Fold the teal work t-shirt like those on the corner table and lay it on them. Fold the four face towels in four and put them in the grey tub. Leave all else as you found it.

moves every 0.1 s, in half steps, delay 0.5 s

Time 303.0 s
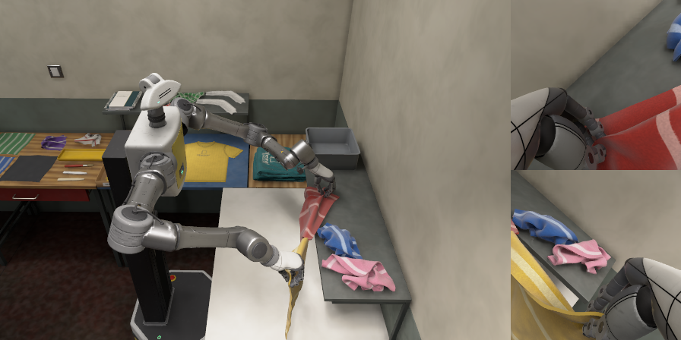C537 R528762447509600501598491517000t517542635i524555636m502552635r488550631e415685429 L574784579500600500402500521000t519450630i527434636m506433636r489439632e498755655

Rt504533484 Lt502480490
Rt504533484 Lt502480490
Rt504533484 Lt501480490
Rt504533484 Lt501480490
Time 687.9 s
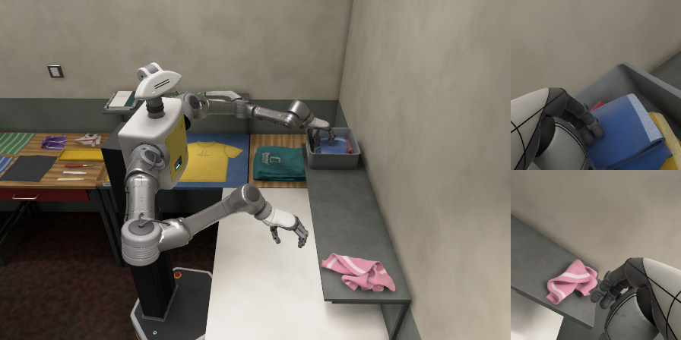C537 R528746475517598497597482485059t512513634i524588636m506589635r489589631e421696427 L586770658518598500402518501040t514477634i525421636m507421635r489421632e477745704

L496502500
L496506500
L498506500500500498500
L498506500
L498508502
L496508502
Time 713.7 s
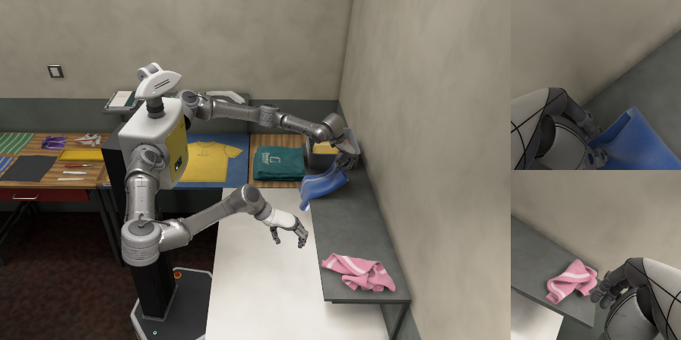C537 R528746474517598497597482485059t512513634i524588636m506589635r489589631e421696427 L595763596478598501403478504001t517456633i524439636m505439636r489446632e513727653

L506488502t503471486
L508486503500500500500t503471486
L508486503t503471486
L506486504500500502500t503471486
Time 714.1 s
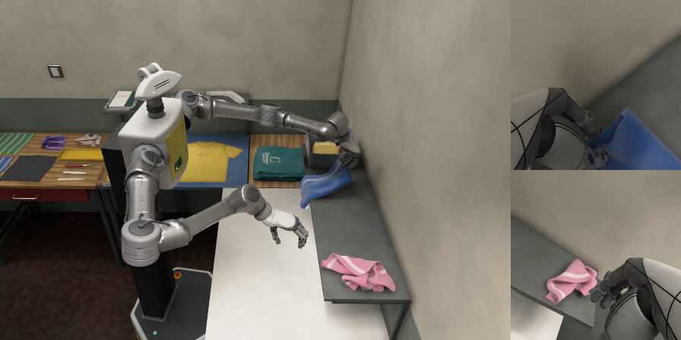C537 R528746474517598497597482485059t512513634i524588636m506589635r489589631e421696427 L598762596476597501403476504001t517456633i524439636m505439636r489446632e515724649

L506488504t503471486
L506486502t503471486
L504488502t503471486
Lt503471486
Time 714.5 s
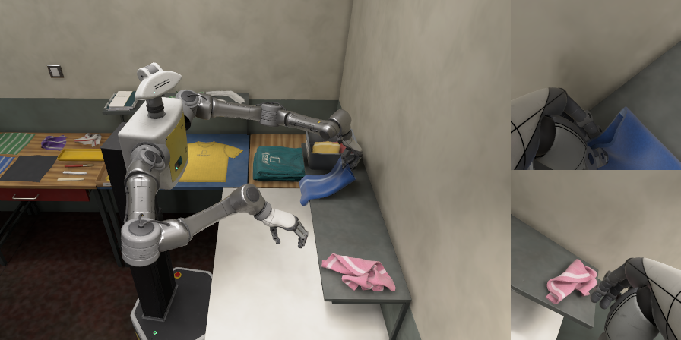C537 R528746474517598497597482485059t512513634i524588636m506589635r489589631e421696427 L601759595475597501403475504001t517456633i524439636m505439636r489446632e516722646

Lt503471486
Lt503471486
Lt503471486
Lt503471486
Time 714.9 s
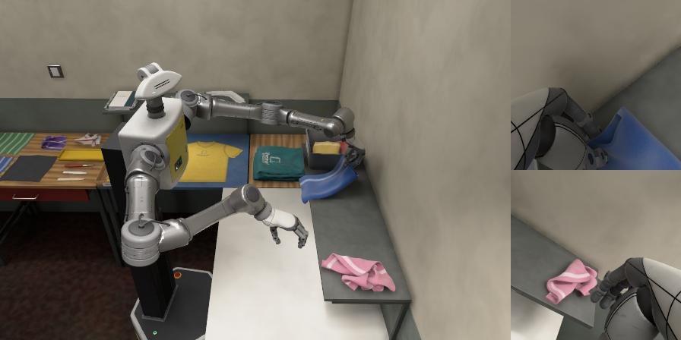C537 R528746474517598497597482485059t512513634i525588636m506589635r489589631e421696427 L603757595474597501403474504001t517456633i524439636m505439636r489446632e516719643

Lt503471486
Lt503471486
Lt503471486
L494498504t503471486
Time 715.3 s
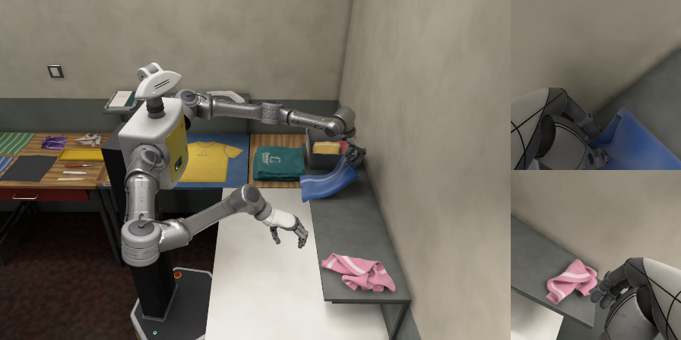C537 R528746474517598497597482485059t512513634i524588636m506589635r489589631e421696427 L603756595475597501403475504001t517456633i524439636m505439636r489446632e516718643

Lt503471486
Lt503471486
Lt503471486
Lt503471486
Lt503471486
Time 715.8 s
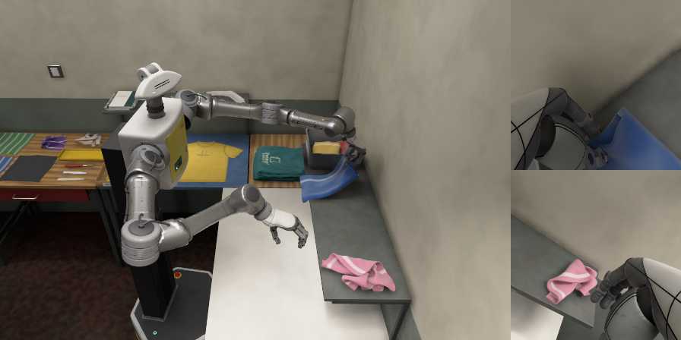C537 R528746474517598497597482485059t512513634i524588636m506589635r489589631e421696427 L603756595475597501403475504001t517456633i524439636m505439636r489446632e516718643

Lt503471486
Lt503471486
L488500503500500494500t503471486
L478500504499500490500t503471486
L474500506499500488500t503471486e493520537
L474498506499500488500t503471486e492514535
L476500504499500488500t503471486
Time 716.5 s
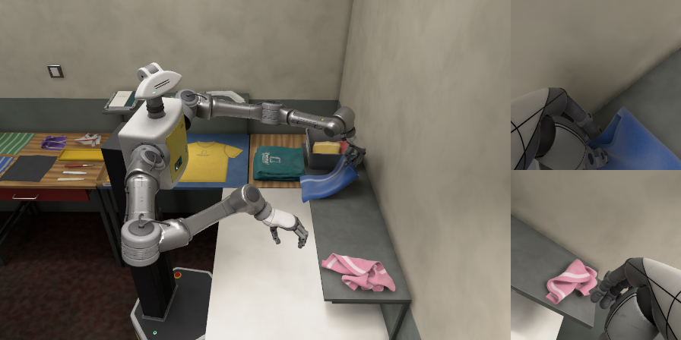C537 R528746474517598497597482485059t512513634i524588636m506589635r489589631e421696427 L603756595475597501403475504001t517456633i524439636m505439636r489446632e516718643

L476502502499500488500t503471486
L476502502499500488500t503471486
L476500502499500488500t503471486
L474504504499500488500t503471486
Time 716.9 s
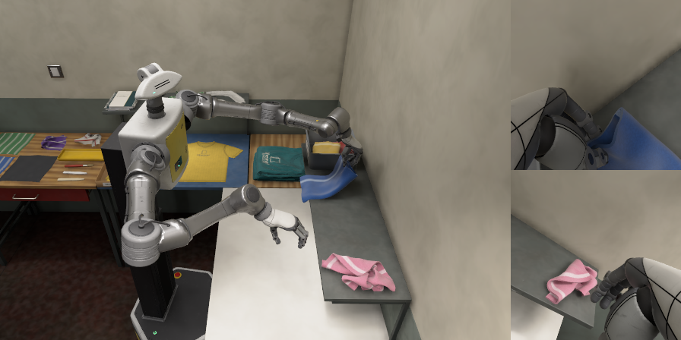C537 R528746474517598497597482485059t512513634i524588636m506589635r489589631e421696427 L600757596481598501402481504001t517456633i524439636m505439636r489446632e515722650

L474506504499500486500t503471486
L472508504499500486500t503471486
L472508502499500486500t503471486
L472510502499500486500t503471486
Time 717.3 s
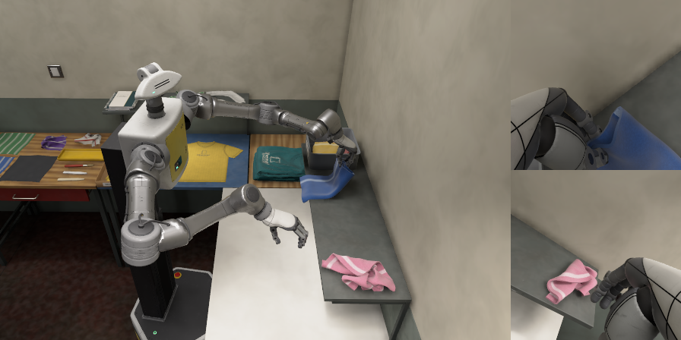C537 R528746474517598497597482485059t512513634i524588636m506589635r489589631e421696427 L596757596491600500401491504001t518456633i524439636m505439636r489446632e513726658

L472510502501500486500t503471486
L474510502501500486500t503471486
L474508502499500486500t503471486
L472510504499500486500t503471486
